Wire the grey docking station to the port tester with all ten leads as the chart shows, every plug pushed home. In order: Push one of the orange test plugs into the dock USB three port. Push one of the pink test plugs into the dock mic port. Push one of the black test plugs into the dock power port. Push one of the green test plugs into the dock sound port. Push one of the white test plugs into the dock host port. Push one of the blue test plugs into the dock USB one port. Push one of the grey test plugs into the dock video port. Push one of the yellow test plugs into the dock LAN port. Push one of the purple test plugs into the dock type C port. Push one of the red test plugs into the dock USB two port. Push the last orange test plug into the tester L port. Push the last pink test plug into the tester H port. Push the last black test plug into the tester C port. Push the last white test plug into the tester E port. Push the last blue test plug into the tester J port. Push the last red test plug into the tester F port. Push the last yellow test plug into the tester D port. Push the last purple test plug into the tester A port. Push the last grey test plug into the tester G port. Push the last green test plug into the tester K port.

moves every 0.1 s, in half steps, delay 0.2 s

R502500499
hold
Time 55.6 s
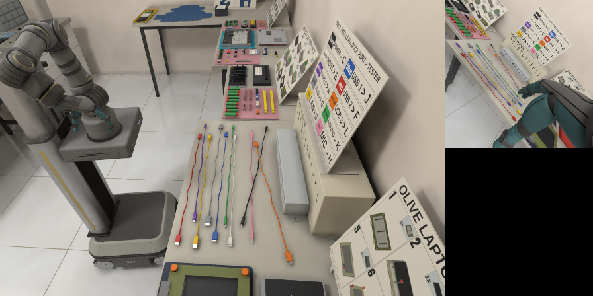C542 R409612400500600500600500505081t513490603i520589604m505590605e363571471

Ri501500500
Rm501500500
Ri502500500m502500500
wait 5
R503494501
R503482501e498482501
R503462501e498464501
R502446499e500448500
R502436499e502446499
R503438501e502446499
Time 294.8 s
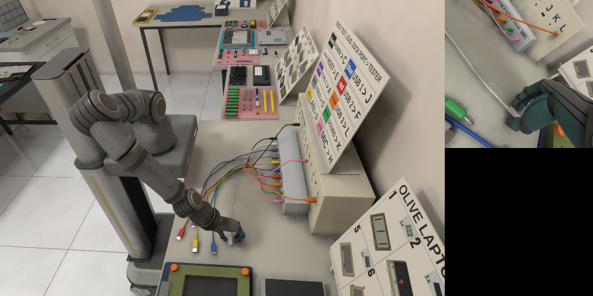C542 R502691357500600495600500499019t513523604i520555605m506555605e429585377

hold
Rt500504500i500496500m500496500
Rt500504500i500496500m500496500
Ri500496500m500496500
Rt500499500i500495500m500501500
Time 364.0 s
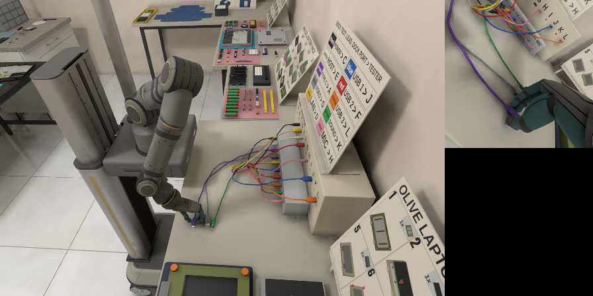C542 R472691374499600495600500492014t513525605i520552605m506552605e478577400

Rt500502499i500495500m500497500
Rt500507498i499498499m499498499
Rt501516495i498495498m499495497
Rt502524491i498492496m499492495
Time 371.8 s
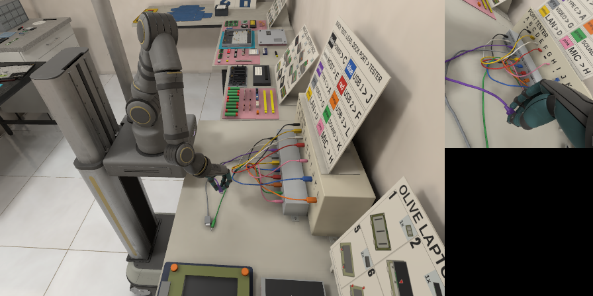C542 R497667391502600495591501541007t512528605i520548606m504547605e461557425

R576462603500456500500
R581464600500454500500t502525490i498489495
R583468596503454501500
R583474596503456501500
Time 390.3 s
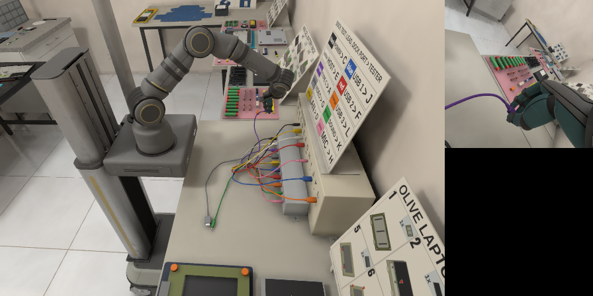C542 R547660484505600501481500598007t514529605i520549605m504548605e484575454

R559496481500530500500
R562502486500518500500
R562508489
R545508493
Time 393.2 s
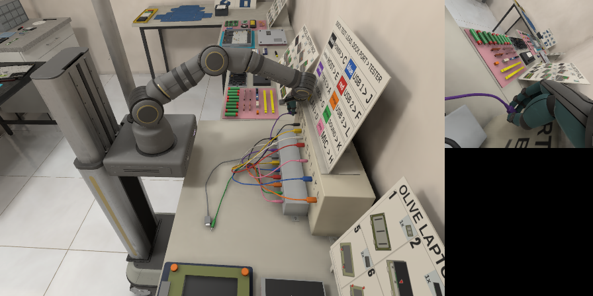C542 R569660478512599502494498600007t513529604i521549605m506549605e495588449

hold
hold
hold
R504500500501500497500t501523490i497489496m499487494
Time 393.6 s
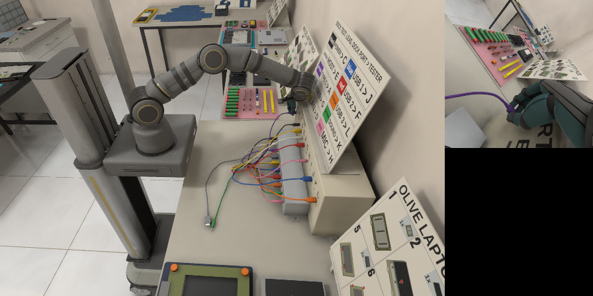C542 R569660478511599502498499600007t514530604i521549606m505549605e494588451

R506502501500498496500t501524489m499487493
hold
R508504502
R508502502
R508502502t499524489i497488495m499488494
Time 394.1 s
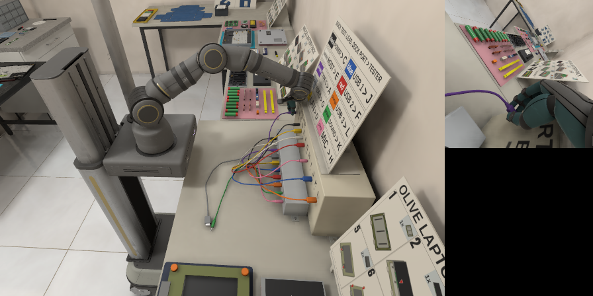C542 R569660479513599502497499600007t515530604i521550606m505548605e494588451

R508498502
hold
R506496498t497523490i497486495m501490495
R507496496501498497500
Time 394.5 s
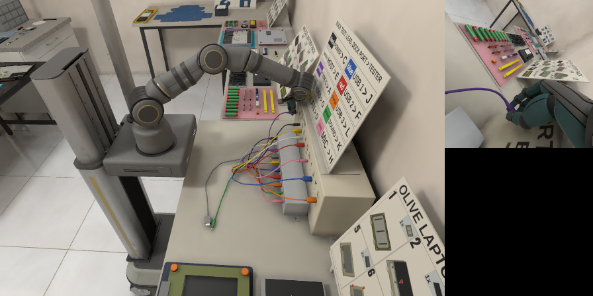C542 R570660479513599501497499600006t516530604i521551606m504547604e494588451

hold
R507498493
R507500496
R508502497500500500500t495523489m498488494
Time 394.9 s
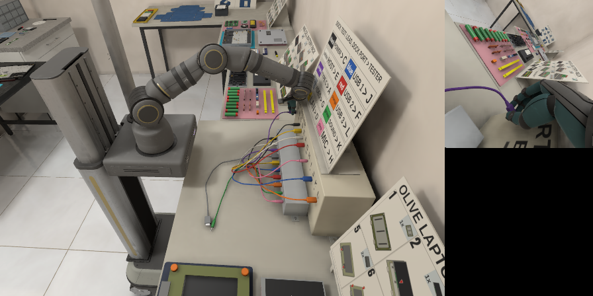C542 R570660479514599502497499600006t517530604i521550606m506548605e494588451

hold
hold
hold
hold
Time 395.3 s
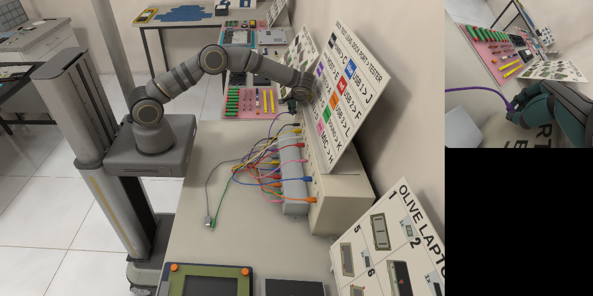C542 R570660479513599502496499600006t516530604i521551606m505548605e494588451

R502500496500498500500t494522490m499489494
R498498497501498502500t494521491i497487495m499490495
R492498495499496503500
R491498496500496504500t495520491m501490495
R492498498
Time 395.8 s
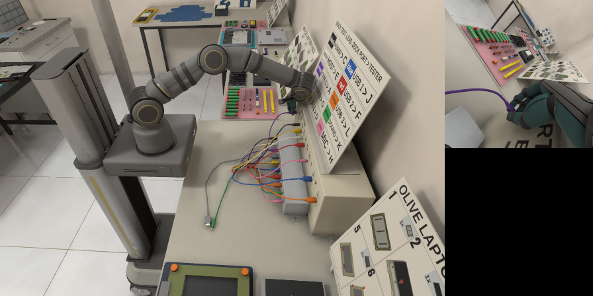C542 R570660479513599502496499600007t514530604i521550606m504548605e494588451

Ri497491496
Rt501520492i498493497m499487494
Rt504520492
R499498498
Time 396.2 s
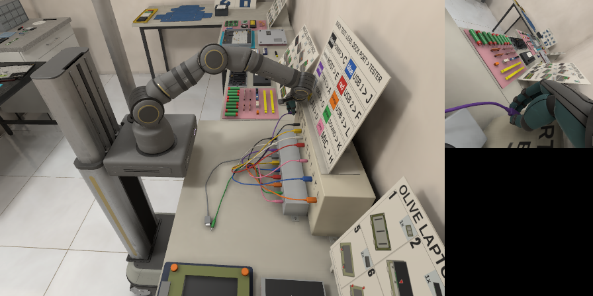C542 R568660479511599502494499600006t507530604i520546604m506551606e494588451

Rt506518493i499496498m498487494
R492498498500506500500t506515495i499497499m498489495
R485498498500514500500t505513496i499497499
R485498498t503512496m499490496
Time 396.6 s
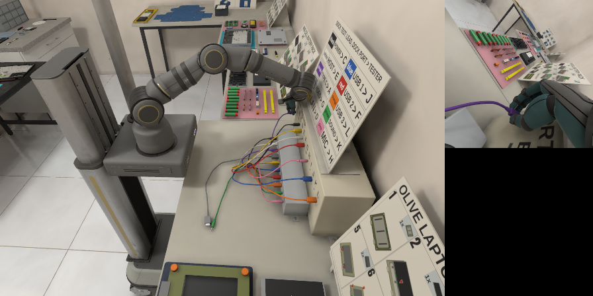C542 R568660478511599502494499600007t509530604i521547605m506551606e494588451

R490498499500508500500t502511496m500491496
Rt501511497i499496499m500493497
Rt501511497
Rt501510497
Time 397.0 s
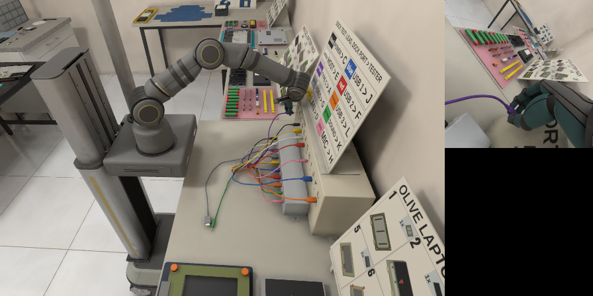C542 R566660478511599501500499600008t512528604i521549605m505549605e492584451

hold
hold
R506500498502500503500t501515495i499494498m500492496
R511500498503502505500t501516494m500491495
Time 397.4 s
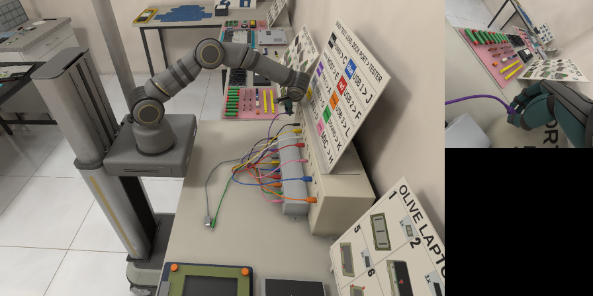C542 R566660479511599501501499600008t512528605i521549605m505549606e491584452

R510500496t502517494i498493497
Rm499491496
hold
hold
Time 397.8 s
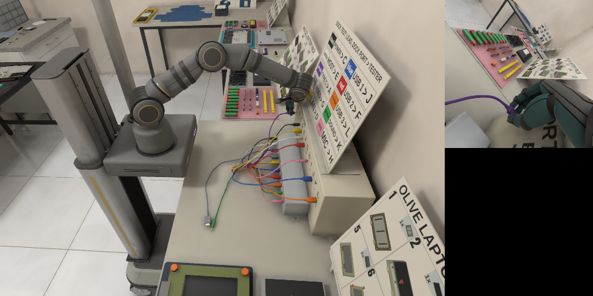C542 R568660478509600502501497600007t512529604i520548605m505549605e493586451

hold
hold
R504498500500498500500
R508498497500496500500
R511500498
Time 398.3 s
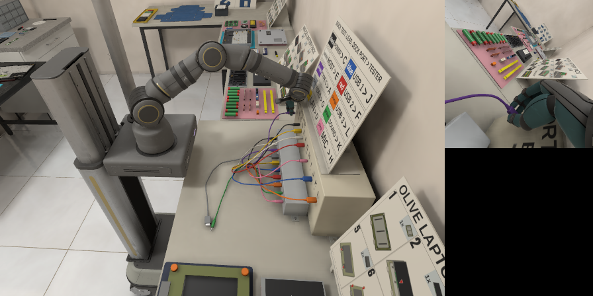C542 R567660478509600503501497600007t512529604i520549605m504549605e493586451

R510500496
R506500494502502499500
R505498492502504499500
R504500495500508500500
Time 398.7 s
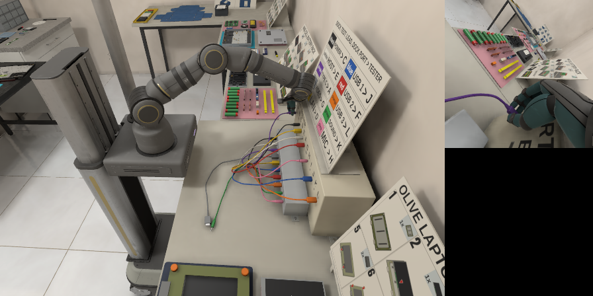C542 R569660478509600503500497600007t513529604i520549605m504549605e494588450

R506500498500512500500
R507500500499514498500
R509500499499512498500
R508500497499508498500
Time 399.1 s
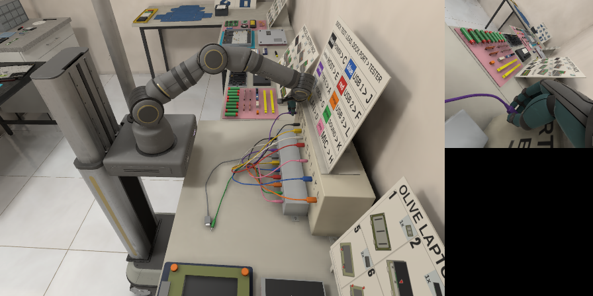C542 R569660478509600503503497600007t513529604i520549605m504549605e494587450

hold
R505500497t499515495
hold
hold
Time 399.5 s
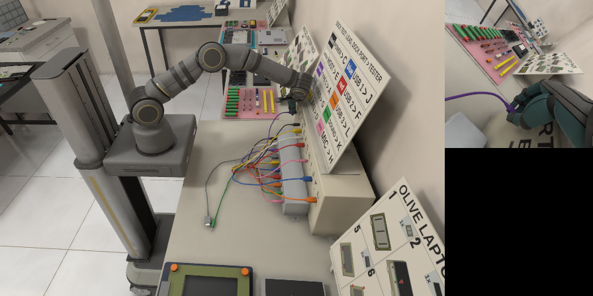C542 R570660479510600502508497600007t514529604i520550605m504549605e493586451

R506502494501498497500t499522491i498488496m500488494
R507502493500496496500t499524490i498487495m500487494
R508504495m500487493
Rt499524489
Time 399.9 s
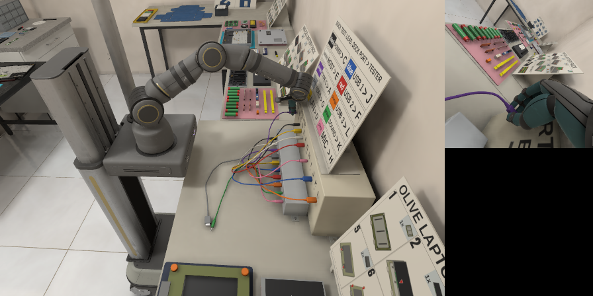C542 R570660479510599502508497600007t514529605i520550605m505549605e493586451

R509504499i496488495
R509502499
R509500499501500497500
R509496499
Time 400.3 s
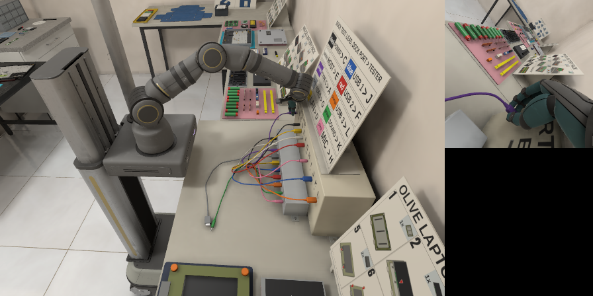C542 R570660479511599502507497600007t515530605i522549605m508548605e493587451

R510496496
R508496495499498498500
R509498492
R508500490
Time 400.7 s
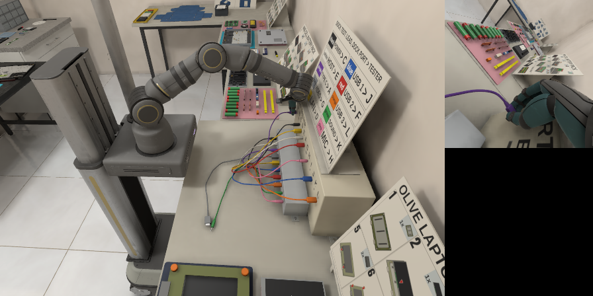C542 R570660479512599502506497600006t516530605i520550605m507548605e493587451

hold
R508502495
hold
Rt496523490
